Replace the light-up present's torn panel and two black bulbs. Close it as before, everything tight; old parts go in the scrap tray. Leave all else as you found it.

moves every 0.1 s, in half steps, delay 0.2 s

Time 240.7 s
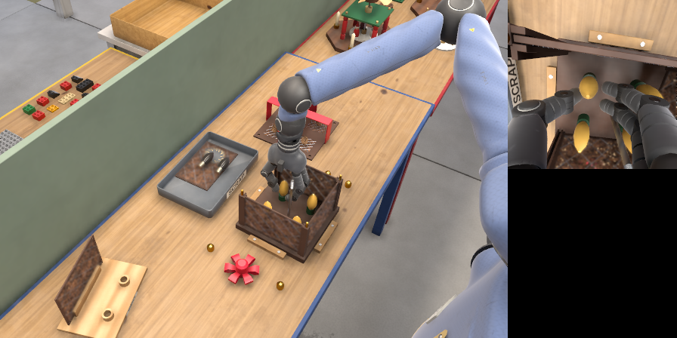C546 R529767496500600500589500454028t500472677i515523678m485523678e627642519

R516498516t500504499e519502501
R517496514e519500501
R501496513t500504499
R481496509t500505499
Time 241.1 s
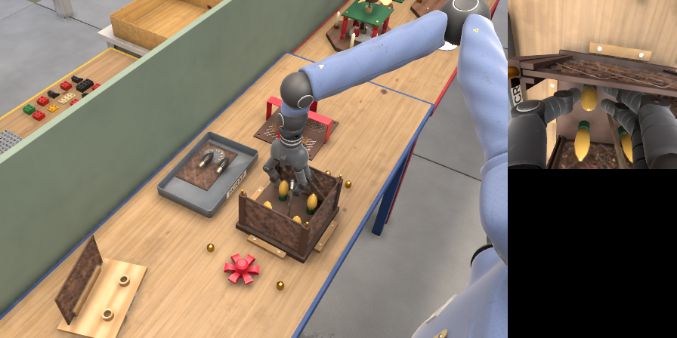C546 R531768501500600500589500454030t500472677i515525678m485524678e630642519

R471498496t500502499
R474498482t500499500
R480498469
R493498465m500495498
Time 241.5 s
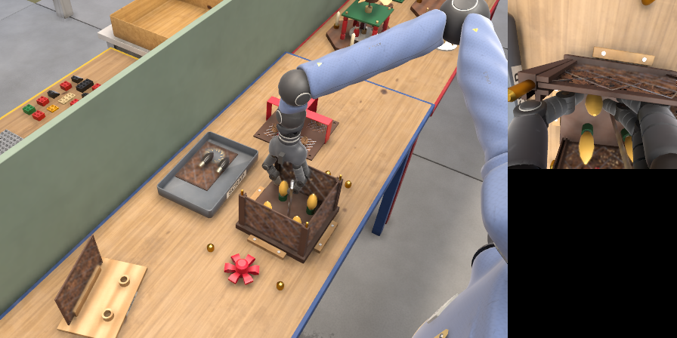C546 R528768503500600500589500454028t500476676i515525678m485528679e628642519

R507498469m500497499
R521496478i500497500m500499500
R518496498m500501500e519502501
R511498512i500499500m500501500e514500500
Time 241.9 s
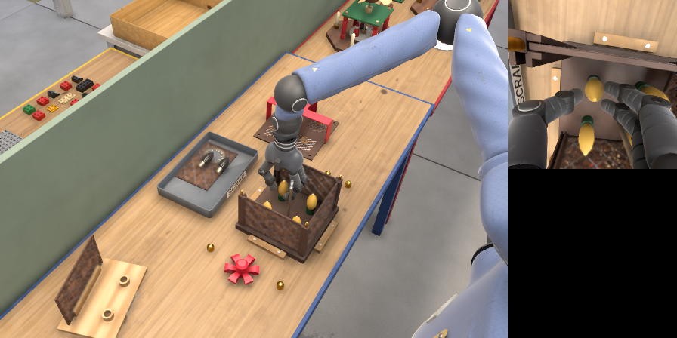C546 R527768497500600500589500454028t500475676i515526678m485524678e625642519

R508498520
R511498520t500503500
R516498516t500504500
R517498514
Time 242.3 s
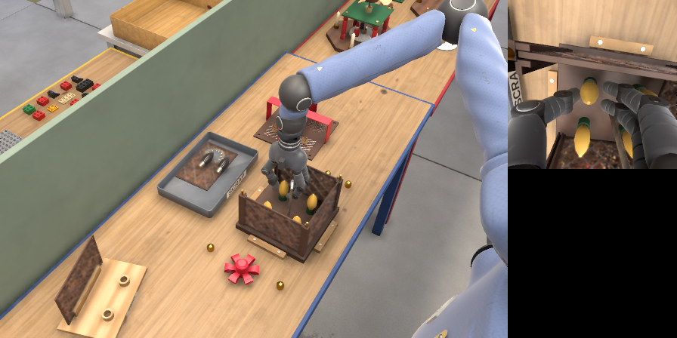C546 R529768498500600500589500454030t500472677i515524678m485525678e628642519

R502496514t500505499
R483496510
R471498496t500502499
R474498482500494500500t500499500
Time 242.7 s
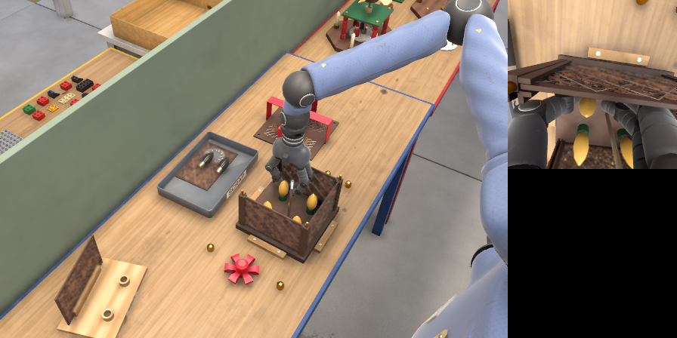C546 R531768502500600500589500454028t500474677i515524678m485525678e631642520

R489498480500466500500t500498500m500496499e484496498
R505498486500442500500m500495499e501490498
R509496491500454500500m500496499e506494499
R505496493m500498500e504500501
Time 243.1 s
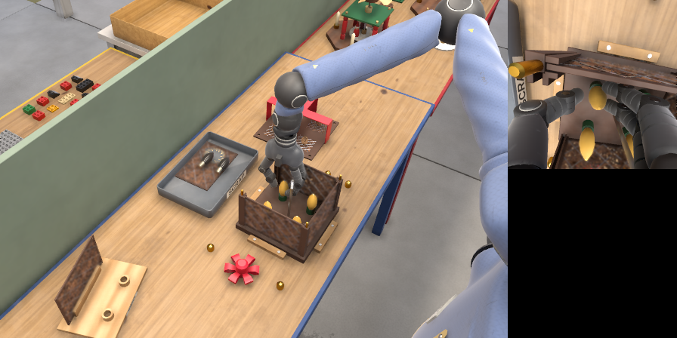C546 R527768500501600500595500468028t500475677i515524678m485526678e626641519

R500496497500496500500m500500501
Rm500501500
hold
Rt500504500i500496500m500495500
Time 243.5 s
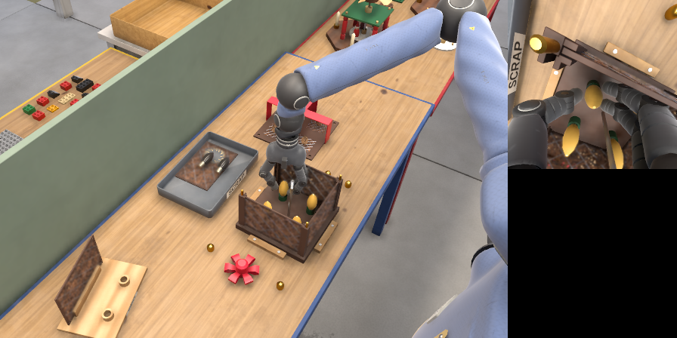C546 R528768500500600500599500483028t500474677i515524678m485524678e626640519

Rt500505500i500495500
Rt500505500i500495500m500495500
Rt500505500i500495500m500500499
Rt500505498i500496498m500495498
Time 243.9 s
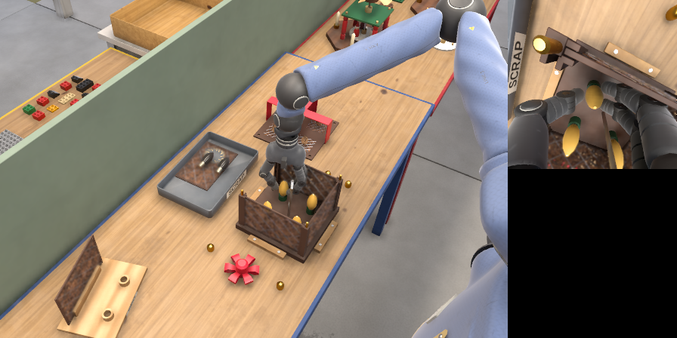C546 R528768500500600500599500483021t500478677i515521678m485521679e626640519

Rt500511495i500491496m500490496
R502498497500502500500t500512494i500490495m500488496
R502496497502514501500t500512495i500490496
R502496497502528501500i500491497
R501496498500532500500m500490497
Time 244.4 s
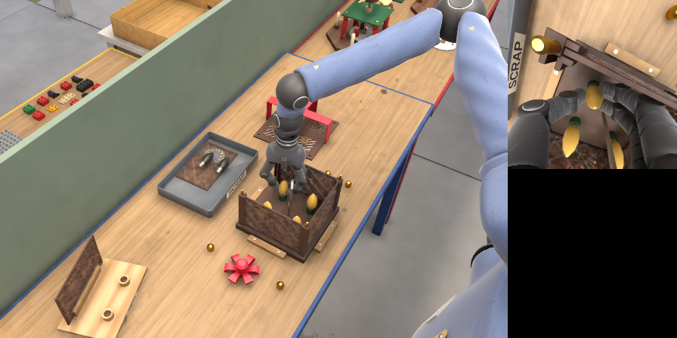C546 R528768500500600500598500481017t500479676i515519677m485520677e626641519

R501496498500534500500t500514495i500491497m500490497
R501496498500534500500t500513495
R501496498500532500500t500514495i500490497m500489497e502504501
R501496498500534500500t500516494i500488496m500487496
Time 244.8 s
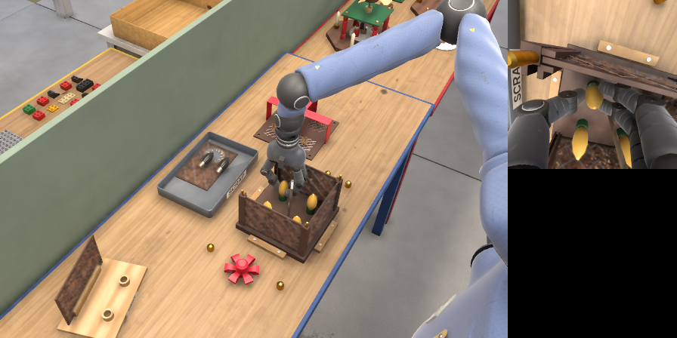C546 R528768500500600500592500461017t500480676i515519677m485519677e627642519

R500496497500534500500t500518493i500487496m500486495
R501496496500534500500m500485495
R501496496500530500500
R500496497501520498500
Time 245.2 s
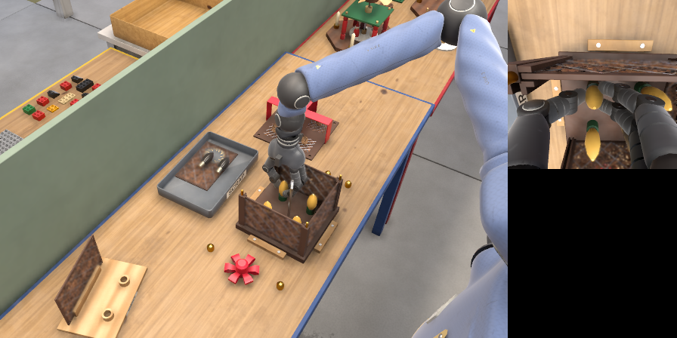C546 R528768500500600500580500440016t500480676i515518677m485519678e627643520

hold
R500496497500498500500
hold
hold
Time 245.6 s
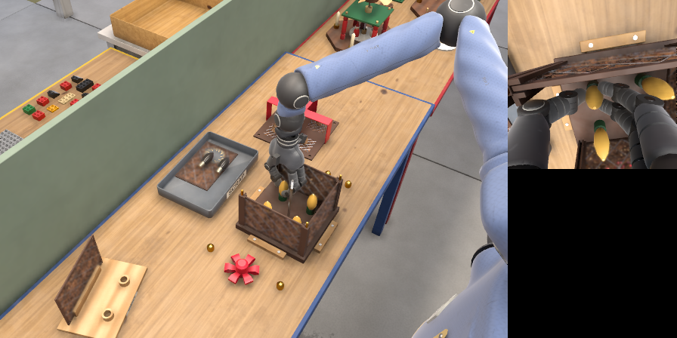C546 R528768500501600500571500430016t500480676i515517678m485519678e627644520

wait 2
Rt500513495i500492497m500488496
Rt500505499i500497499m500496499
Rt500499500i500501500m500501500
Rt500498500i500502500m500502500
Rt500497500i500503500m500503500
R501498496500496500500t500497500i500503500m500503500
R500498497500470500500
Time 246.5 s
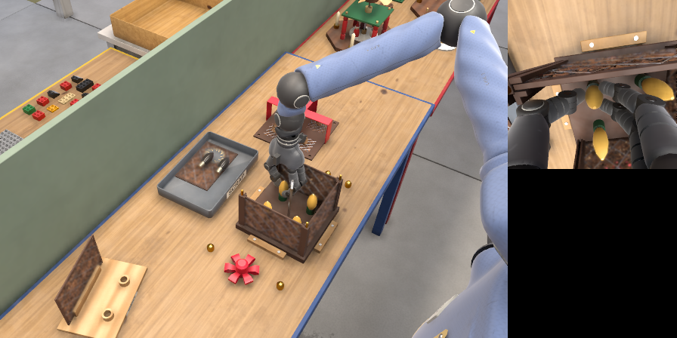C546 R528768500500600500572500431020t500478676i515519678m485521678e627644520

R500498497502440501500t500500499
R500496497500424503500t500499500i500502500e498488496
R501496496499424502500i500502500
R501496496500452500500
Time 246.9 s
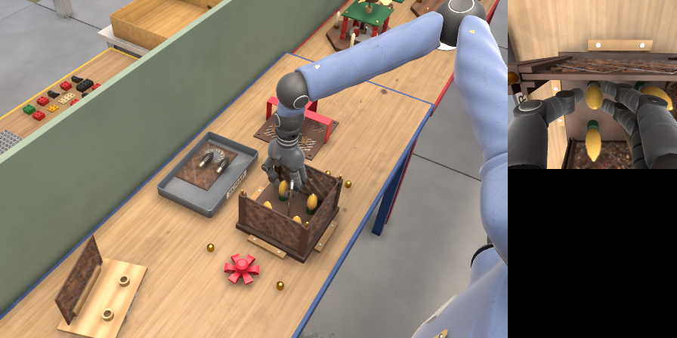C546 R528768500500600500585500448025t500475676i515522678m485524678e627643520

R500498497
Ri500501500
R500496497500500500500
hold
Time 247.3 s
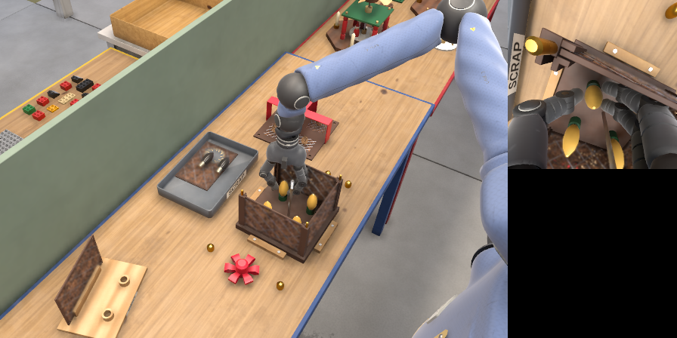C546 R528768500500600500598500482027t500475676i515524678m485524678e626641519

Rt500504500i500496500m500495500
Ri500495500m500494500
Rt500505500i500495500m500494500
Rt500501500i500495500m500499499
Rt500505498i500496499m500494498
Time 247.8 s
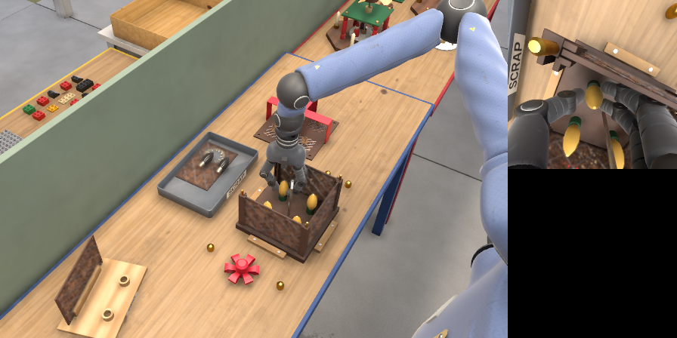C546 R528768500500600499598500482021t500478677i515521678m485521679e626641519

Rt500511496i500493497m500489496
R500498497500502500500t500513495i500492496m500488496
R501496496500510500500t500514495i500491497m500488496
R502496497502518501500t500513495
R502496497502522501500t500515494i500490496m500486495
R502496497500524500500t500517493i500489496m500485494
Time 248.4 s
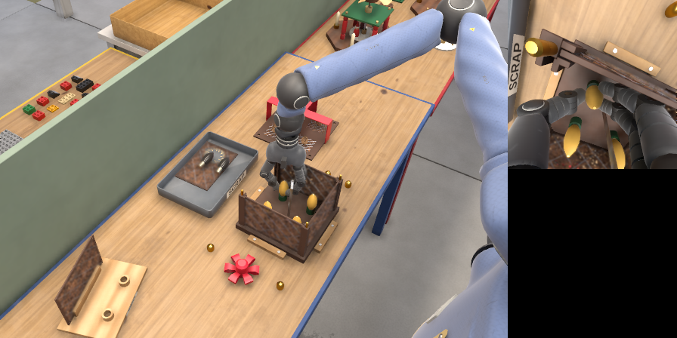C546 R528768500500600499597500477017t500480676i515518678m485520678e627641519

R501496498500524500500t500519492i500488495m500483494
R500496497500496500500
Ri500489496
hold
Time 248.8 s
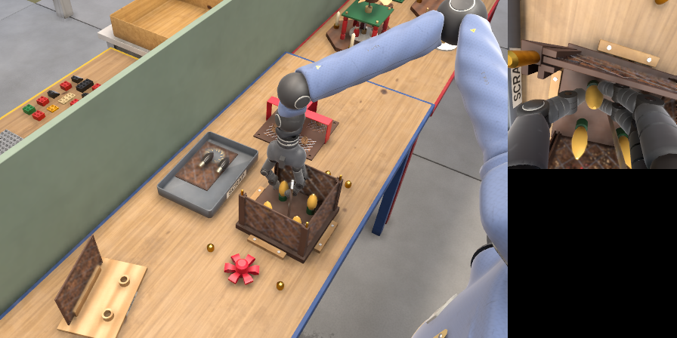C546 R528768500499600500593500464016t500480676i515517677m485520678e627642519

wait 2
Rt500514495i500491497m500487496
Rt500505498i500497499m500496499
Rt500499500i500501500m500501500
Rt500498500i500502500m500502500
Rt500497500i500503500m500503500
R501494496t500496500i500504500m500504500
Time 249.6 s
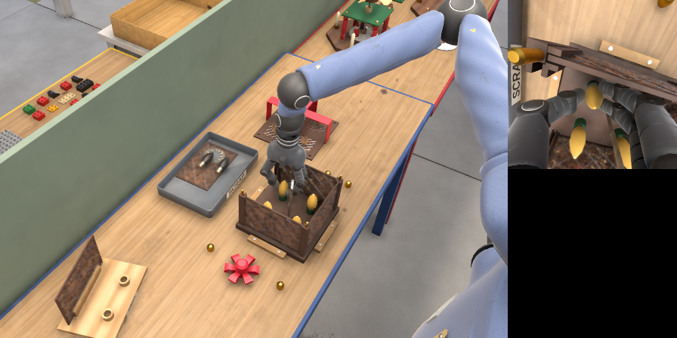C546 R528768500500600500595500469020t500478676i515519678m485521679e627642519

R501476496t500495500i500506500m500504499
R501454498t500497500i500506500
R501430498i500503500e516468492
R500412497e514458488
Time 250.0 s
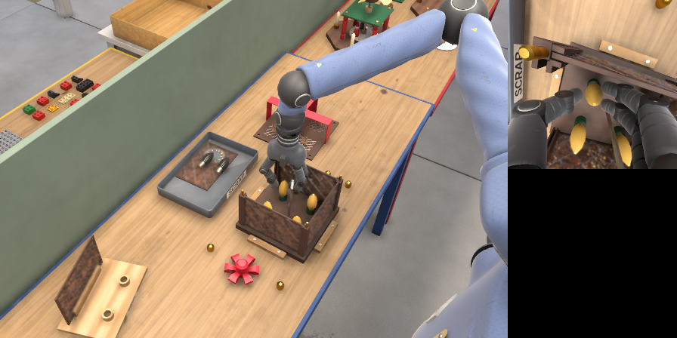C546 R528765500499600500595500469029t500473676i515524678m485525678e628642519

R500400497e516456487
R502400497e516462487
R513406485501504498500e522464486
R525418468500508497500e526464487
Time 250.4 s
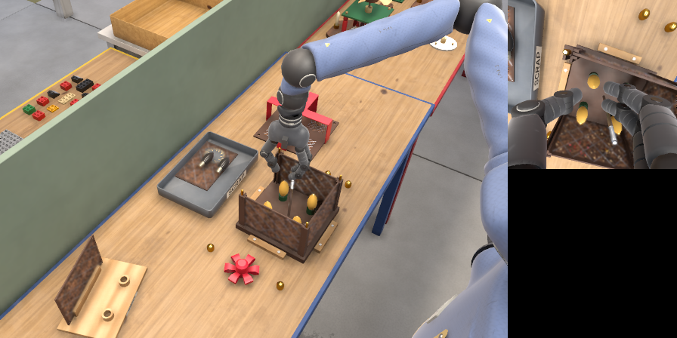C546 R528744500499600500595501469031t500473676i515526678m485526678e633631516

R541452446498512496500e529458484
R557484430498516496500e532470486
R564502420499518494500e532494496
R565504418498518496500e533510501
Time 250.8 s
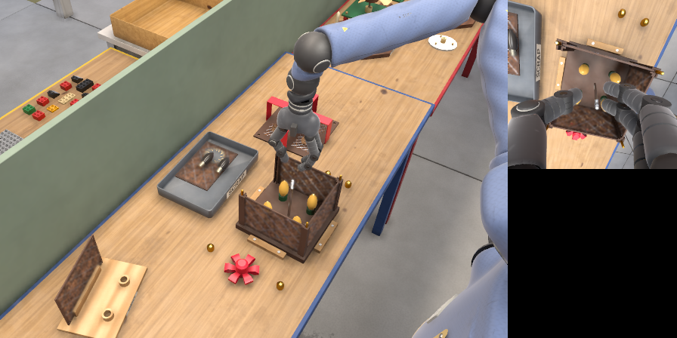C546 R535734492500600500593500463031t500473676i515526678m485526678e637624513

R561506423496516495500e532510503
R556506432496516495500e529512504
R544504445498512496500e522512503
R530502460497508498500e517508500
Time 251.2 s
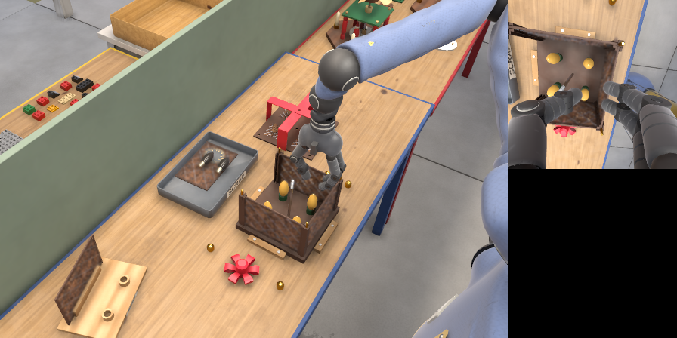C546 R548735476503600499587497452031t500473676i515526678m485526678e644623513

R515500479498504499500e512506501
R504500491498502499500
hold
R500498497
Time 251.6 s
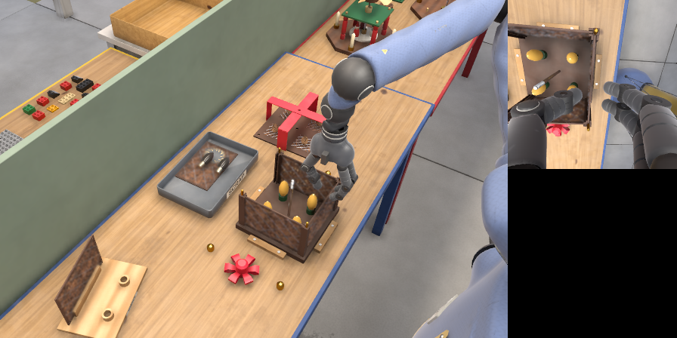C546 R554736470503600498585496447031t500473676i515526678m485526678e647624513

R500500497t500504500i500496500m500496500
R500518497t500505500
R500540497i500496500m500496500
R500554497i500499500m500499500
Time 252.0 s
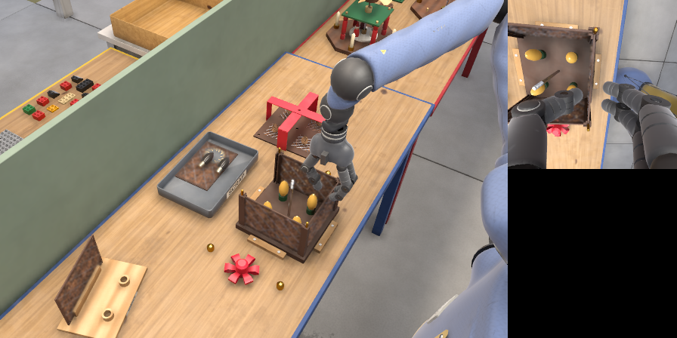C546 R553737470504600497585495447026t500476676i515524678m485524678e646625513

R500558497t500507498i500494499m500494499e486530512
R500552497t500502500i500498500m500499500e489524509
R500540497t500508497i500494498m500494498
R502522497t500497501i500501501m500501501
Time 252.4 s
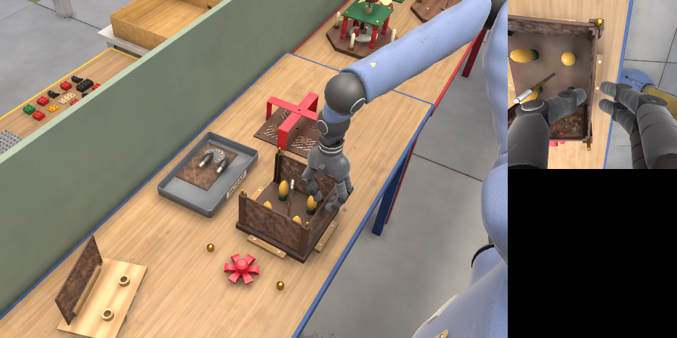C546 R553748470504600497585495447017t500480676i515520678m485520677e643629515

R502506497m500501501
hold
hold
Ri500501500
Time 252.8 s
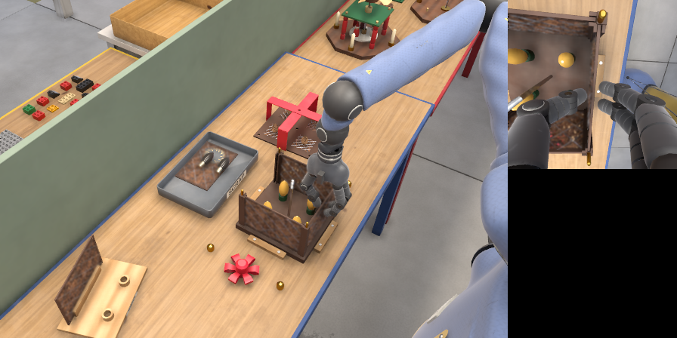C546 R553753470504600497585495447019t500479676i515520678m485520678e642632516

hold
R500498497t500504500i500494500m500495500
Ri500494500
Rt500505500i500494500m500495500
Rt500504500i500494500m500495500
Rt500504500i500494500m500495500
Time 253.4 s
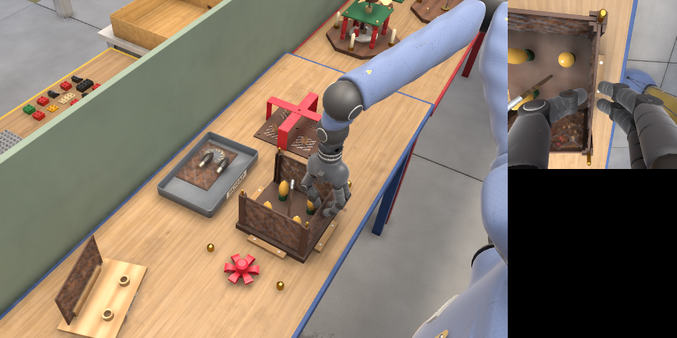C546 R553753470504600497585495447013t500481676i515516678m485517678e642632516

Rt500504500i500494500m500495500
Rt500504500i500498499m500495500
Rt500505500m500495500
Rt500502499i500495498m500498499
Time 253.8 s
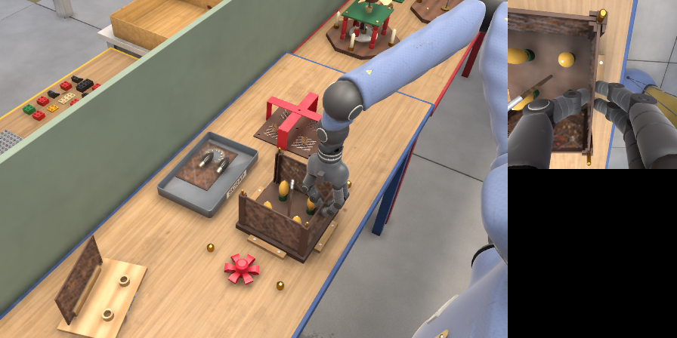C546 R553753470504600497585495447003t500486676i515511679m485511678e642632516

Rt500505497i500492497m500495497
Rt500508496i500490497m500492496
hold
R500484497t500509496
R500462497
R500440497
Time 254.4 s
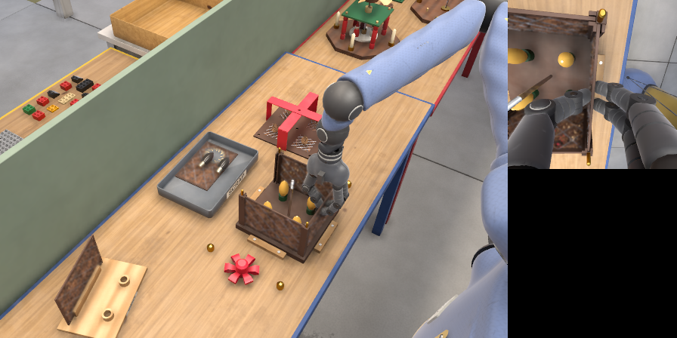C546 R553753470504600497585495447000t500487676i515509678m485509678e642632516

R498428499e522470486
R498424499e523466485
R500424497
R500424497
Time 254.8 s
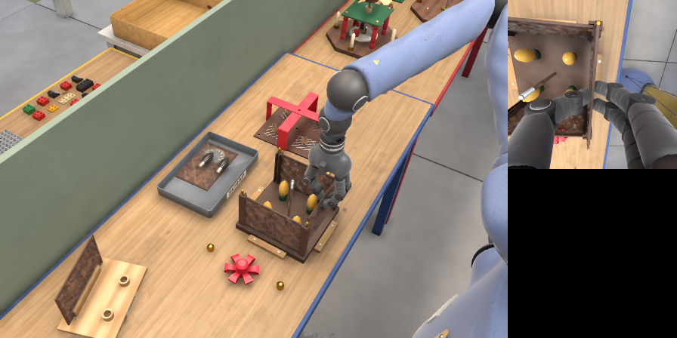C546 R553743470504600497585495447000t500488676i515510679m485509678e645627514

R500424497e520450475
R500422497e519436467
R501422496e520450472
R496426499e515466479
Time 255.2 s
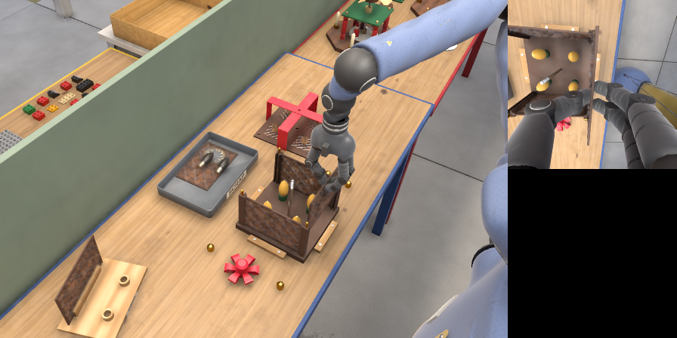C546 R553727470503600497585496447000t500488676i515510679m485509678e649619510

R488430506e510454473
R469444520e491450471
R442462537497500500500e468464483
R419482553496500502500e448486497
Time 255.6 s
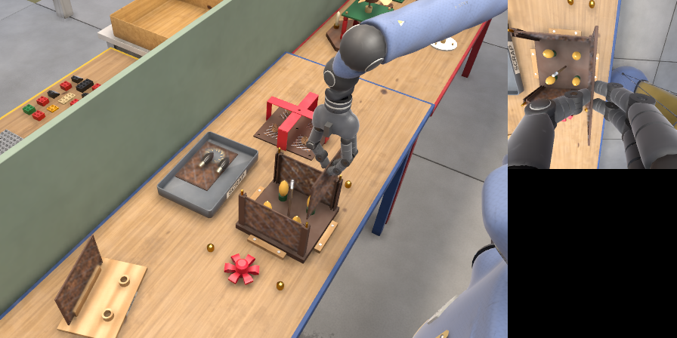C546 R552710471503600497585496447000t500488676i515509679m485509678e651604502

R411492560496500502500e441498505
R407496562497500505500e435502505
R408496560497500505500e433502504
R412496558497500505500e432504503
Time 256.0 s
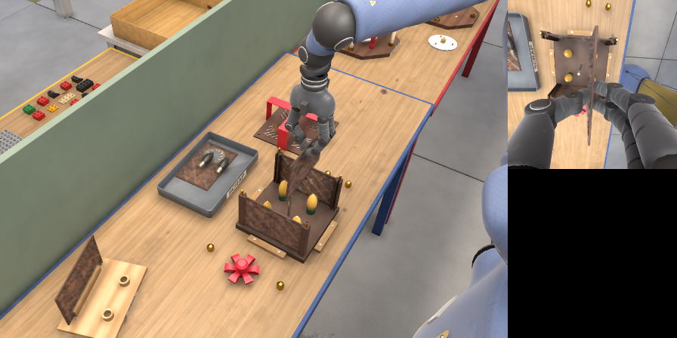C546 R537707481503600494585494447000t500488676i515509679m485509678e641602501

R415504555e429510504
R432514545499500504500e442516506
R459526527e465528515
R483524510e486534520
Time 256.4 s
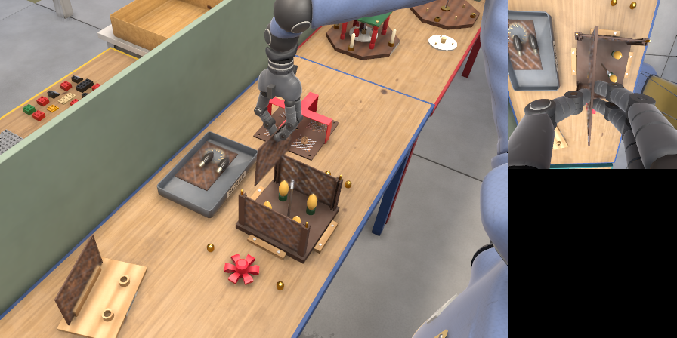C546 R518707494501600490585494447000t500488676i515509679m485509678e626601501

R497512500
hold
hold
hold
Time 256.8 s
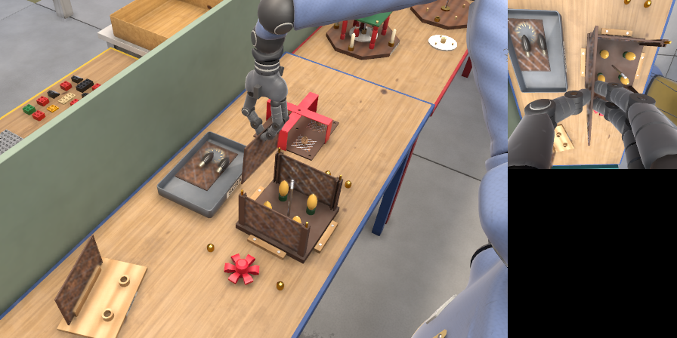C546 R512712498500599490585495447000t500488676i515509679m485509678e621606504

hold
hold
R501500498
R503504500500502497500
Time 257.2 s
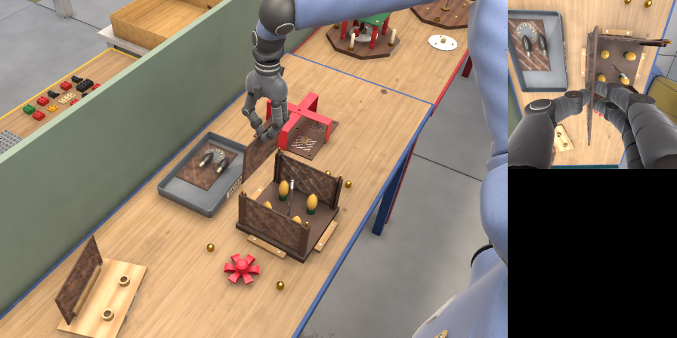C546 R512712498500600490585495447000t500488676i515509679m485509678e621606504

R503508500
R502508501500502497500
R503508500
R501508498498502499500
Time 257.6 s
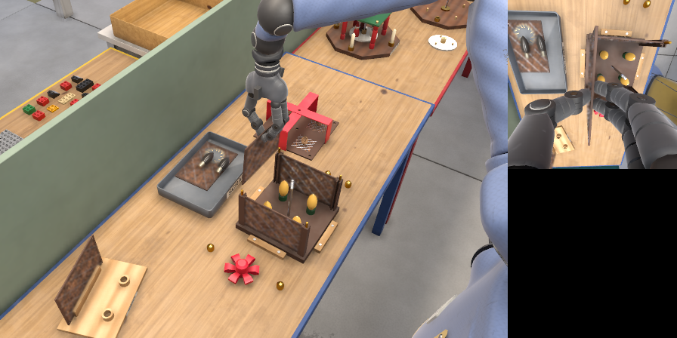C546 R512713498501599490584494447000t500488676i515509679m485509678e620607504

R501508498
R501508498
R503508500
R503508500
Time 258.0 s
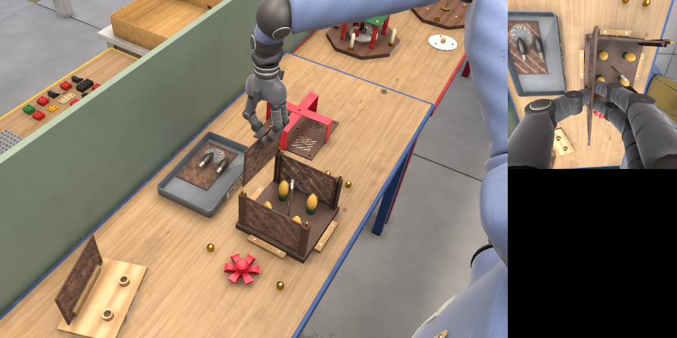C546 R513715499502599489584493446000t500488676i515509679m485509678e620608505

R503508500503500500500
R500508497504500498500
R499508494504500498500
R497508493505500496500
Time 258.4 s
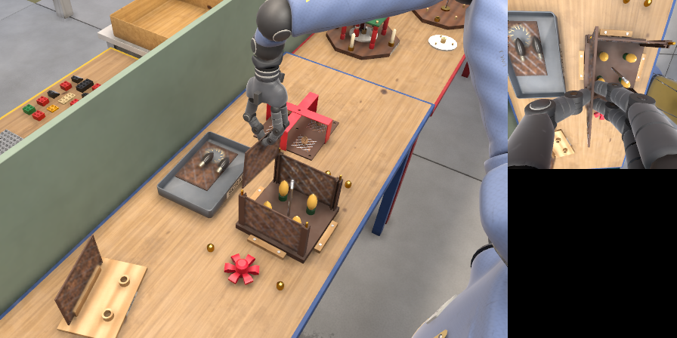C546 R513718499502599489584493446000t500488676i515509679m485509678e620609505

R499508492505500496500
R499508492505500496500
R499508494504500498500
R497508493504500498500
